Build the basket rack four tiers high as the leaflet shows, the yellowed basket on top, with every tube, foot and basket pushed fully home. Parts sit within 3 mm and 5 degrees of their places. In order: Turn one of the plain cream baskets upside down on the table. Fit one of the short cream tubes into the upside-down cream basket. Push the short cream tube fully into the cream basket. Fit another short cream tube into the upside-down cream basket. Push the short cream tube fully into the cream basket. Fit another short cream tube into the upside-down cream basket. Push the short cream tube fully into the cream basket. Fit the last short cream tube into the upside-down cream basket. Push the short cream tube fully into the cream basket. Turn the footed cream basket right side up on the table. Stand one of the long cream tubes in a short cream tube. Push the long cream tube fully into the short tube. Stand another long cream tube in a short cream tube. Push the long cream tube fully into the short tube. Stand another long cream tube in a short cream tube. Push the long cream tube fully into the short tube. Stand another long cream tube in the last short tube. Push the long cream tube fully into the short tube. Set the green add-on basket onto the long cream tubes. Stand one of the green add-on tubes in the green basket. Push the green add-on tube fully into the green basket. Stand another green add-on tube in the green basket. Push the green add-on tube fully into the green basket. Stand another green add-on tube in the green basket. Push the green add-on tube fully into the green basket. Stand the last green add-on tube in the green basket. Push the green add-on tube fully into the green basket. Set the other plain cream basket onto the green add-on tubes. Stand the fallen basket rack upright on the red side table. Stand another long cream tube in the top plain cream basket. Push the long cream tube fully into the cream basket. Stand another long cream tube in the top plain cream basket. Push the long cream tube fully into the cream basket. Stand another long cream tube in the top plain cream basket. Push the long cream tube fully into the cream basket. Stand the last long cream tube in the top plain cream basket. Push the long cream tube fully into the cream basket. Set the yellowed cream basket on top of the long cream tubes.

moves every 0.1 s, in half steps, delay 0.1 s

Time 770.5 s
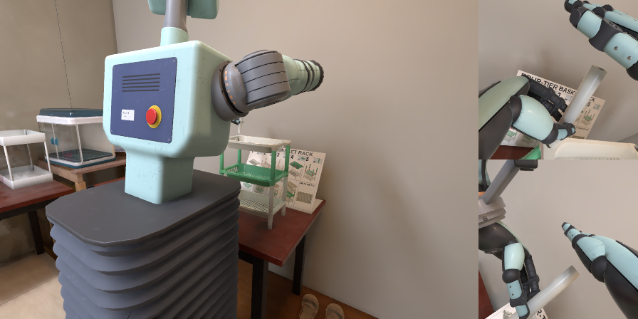C513 R499508533502588547504453588025t547587563i523621581m504629585e550476439 L500521531581532451458472414012t512477605i520452605m504453605e383495514

L504508500485496509500
L503508499489496506500
L501506498
L503504499
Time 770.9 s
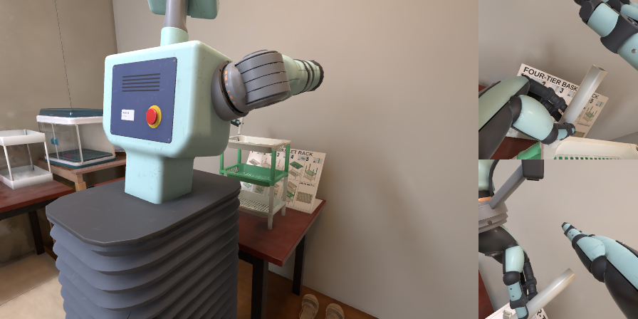C513 R499508533502588547504453588025t547587563i523621581m504629585e550476439 L500523531581531450461464415012t512477605i520452605m504453605e384495514

L502502501
L504498502
R501498498 L504496502503500499500
R501504498 L500496496513500495500
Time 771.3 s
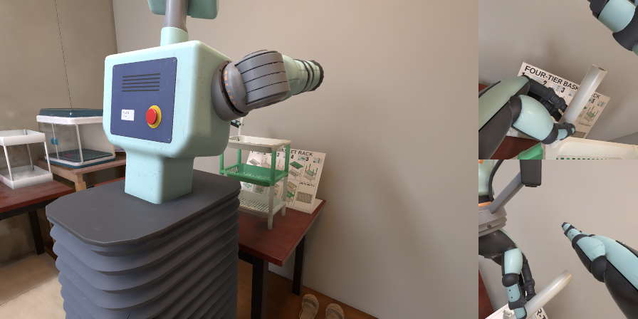C513 R499508533502588547504453588025t547587563i523621581m504629585e550476439 L501524532581531450461464415012t512477605i520452605m504453605e385496514

R500510496 L496496488526500489500
R500514496 L494494482529500486500
R500516496 L494496482529500486500
R500518496e498512504 L494498482529500486500
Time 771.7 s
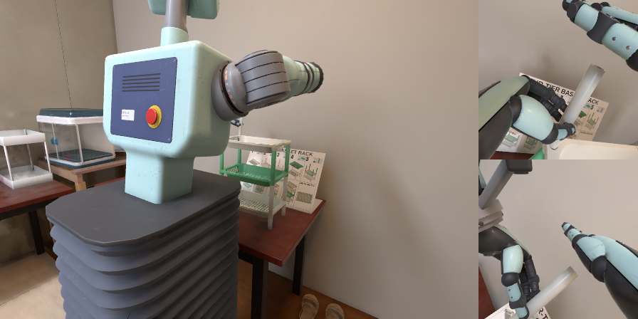C513 R499511533502588547504453588025t547587563i523621581m504629585e550478439 L500523531583533455459480411012t512477605i520452605m504453605e382499513

R499518497e496508505 L496500483524500488500
R499512497 L498500488515500491500
R502508496 L499500493509500495500
hold
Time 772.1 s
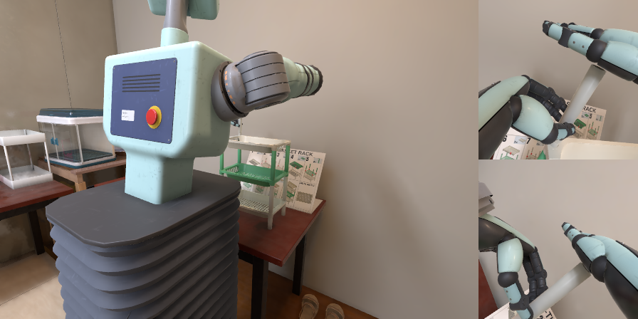C513 R498515533502588547504453588025t547587563i523621581m504629585e550480439 L499524529586534461458500409012t512477605i520452605m504453605e380509510

L500498496
hold
hold
R499504497 L501498498499500502500
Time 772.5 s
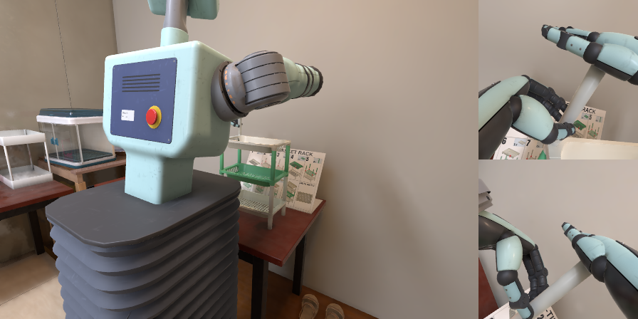C513 R499516533502588547504453588025t547587563i523621581m504629585e550481439 L499524528586534461458501409012t512477605i520452605m504453605e379511509

R500510496 L502496496498500504500
R502510496 L503496497
R502508496 L503498497499500502500
R501508498
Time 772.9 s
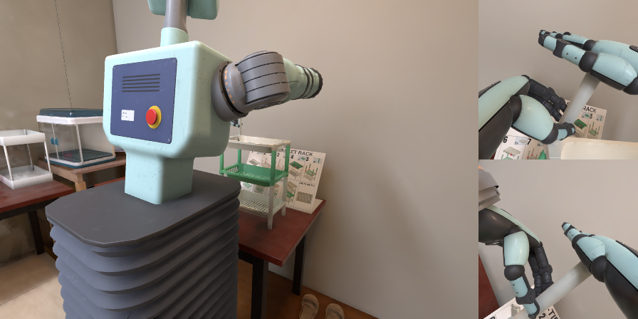C513 R499518533502588547504453588025t547587563i523621581m504629585e550482439 L499524528585535461458500409012t512477605i520452605m504453605e380509510

R501510498 L501500498
R502514501503500499500 L502504501
R504520502 L502506501
R504524502 L504508502
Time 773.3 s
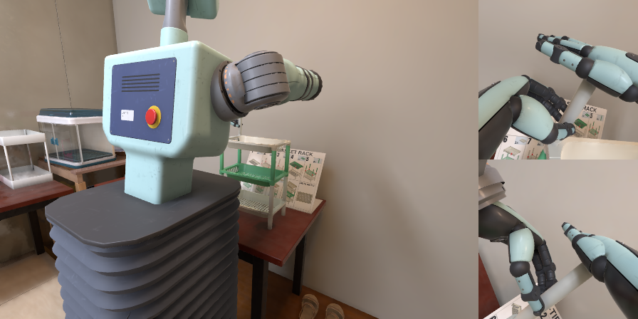C513 R498519533503588548504452588025t547587563i523621581m504629585e550484440 L499524529585535461458500409012t513477605i520452605m504453605e380509510

R503522503 L504506502
R503520503502500501500 L502502501
R502520501504500502500 L502500501
R502522501 L502500501
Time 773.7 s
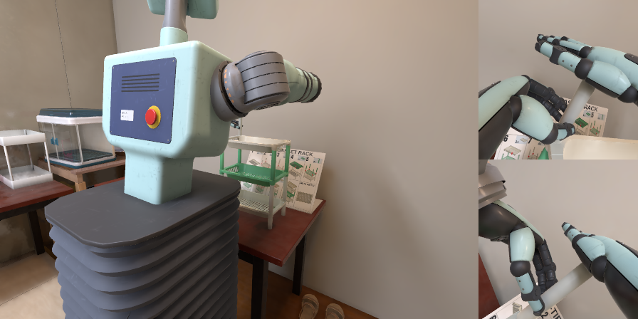C513 R499521534503588548504452587025t547587563i523621581m504629585e550485440 L499526529585535461458499409012t512477605i520452605m504453605e381510510

hold
R498522504 L503500503
R495522502
R501522498
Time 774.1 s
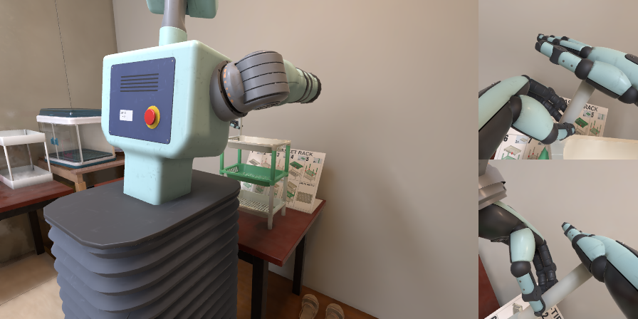C513 R498522533502587549504451587025t547587563i523621581m504629585e550486440 L499526529585535461458500409012t512477605i520452605m504453605e381510510

R509522493
R512522498
R512522507
R506522511e497512503
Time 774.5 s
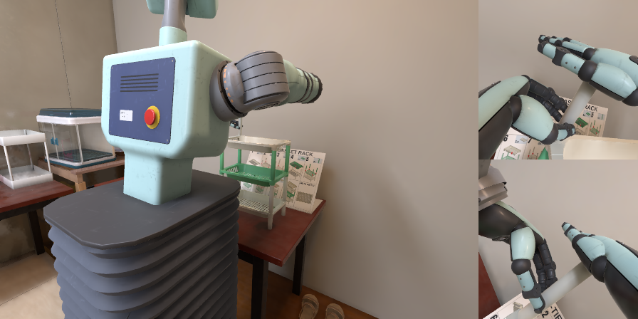C513 R499522533502588548504452587025t547587563i523621581m504629585e551486439 L499526529585535461458499409012t512477605i520452605m504453605e381510510

R499522508
hold
R501522498
hold
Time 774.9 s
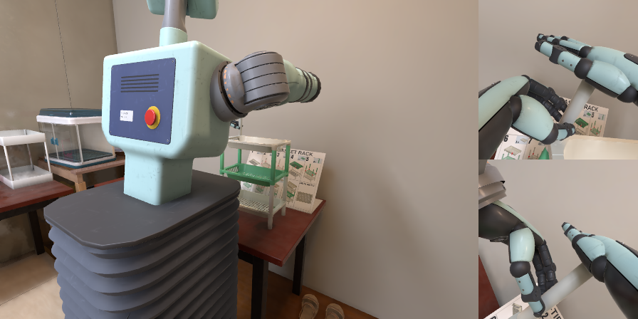C513 R499522534503587548504451587025t547587563i523621581m504629585e550485440 L500526529585535461458499409012t512477605i520452605m504453605e381510510

hold
hold
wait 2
L503500503
hold
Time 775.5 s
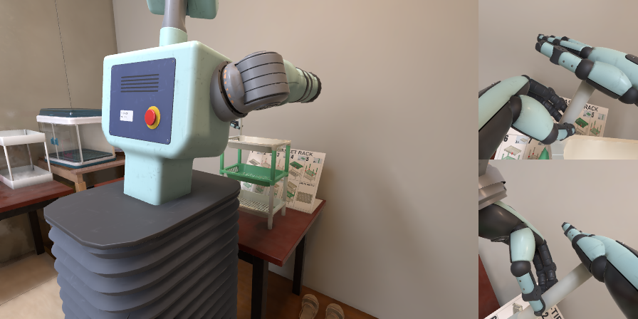C513 R499522534502587549504451587025t547587563i523621581m504629585e550485440 L500526529585535461458500409012t512477605i520452605m504453605e381510510

L503500503
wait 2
R503522499
R501524498
hold
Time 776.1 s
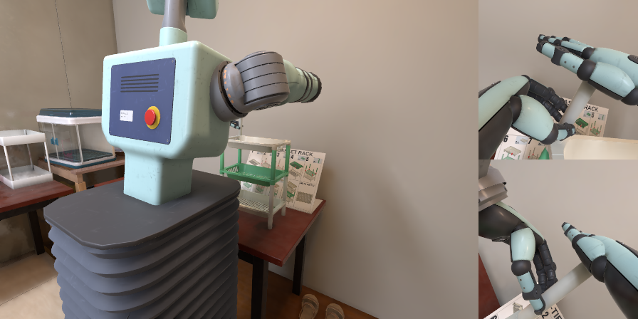C513 R499522533502588548504452587025t547587563i523621581m504629585e550485440 L500526529585535461458500409012t512477605i520453605m504453605e381510510

R500526500
R502526501
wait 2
R506508496504500502500 Lt500487497i499505498m500506497
R511490489502498505500 Lt500496499i499502499m500502499
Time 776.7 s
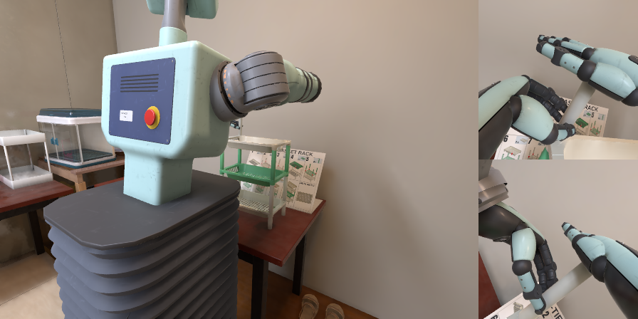C513 R499522533502588548504452588025t547587563i523621581m504629585e550485440 L500526529585535461458500409012t512478605i520453605m504454605e381510510

R522466479502498512500 Lt499500500i500499500m500499500
R533448462501496518500e547472459 Lt499501500i500499500m500498500
R545452443499492523500 Lt499502500i500498500m500498500
R556466432497492529500 L496496494t499502500i500498500m500497500
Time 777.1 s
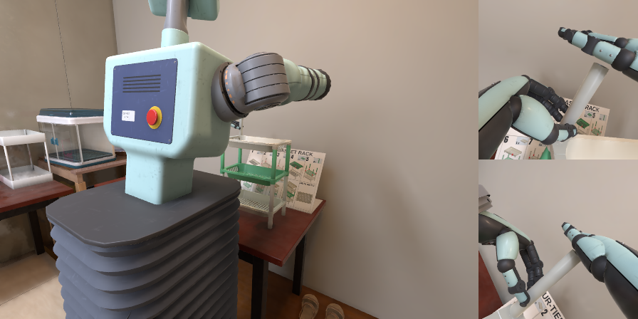C513 R504515528492588547507453588025t547587563i523621581m504629585e561481430 L500527531585535461458499409016t513480605i520451605m504452605e381510510

R565484427497494533500 L484500502501500503500t499505499i500493500m500493500
R570496425498496536500 L470506516505498504500t500509499i500487500m500486500
R572504426500500537500e560518397 L456518527510498508500t500513499i500483500m500483500
R571510423500504537500 L449534533514498514500t500513500i500483500m501482500
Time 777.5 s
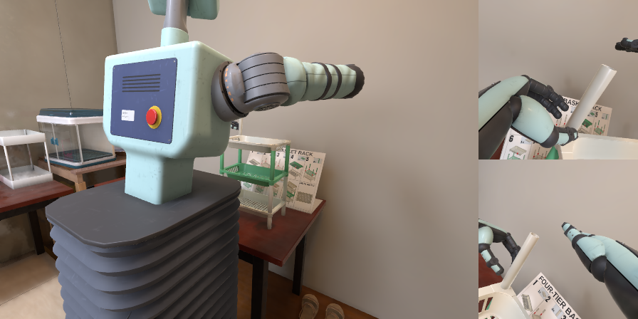C513 R516512514472584545513457589025t547587563i523621581m504629585e573482415 L496528532585537462459500409027t512485604i520444605m504445605e378507510

R569518422500506537500 L449548535518498520500t500507500
R569524422501510535500 L454560533521496524500t500502500i500494500
R569528422502516531500 L457568532523496527500
R566534423503518529500 L455570531523498527500
